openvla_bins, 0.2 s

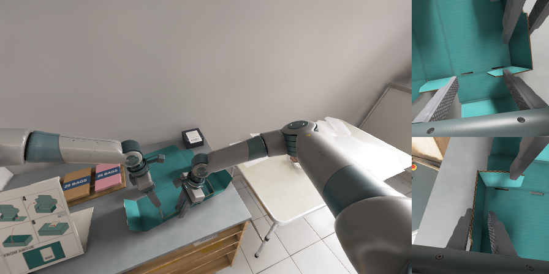R -111 318 697, -37 83 41, -46 -55 69, 31. L -220 249 699, 10 76 65, 46 54 -71, 89. Base. Camera 721, 0 -78 -62

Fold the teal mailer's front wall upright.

129 128 128 127 128 128 2 128 128 128 128 128 128 179 128 128 128
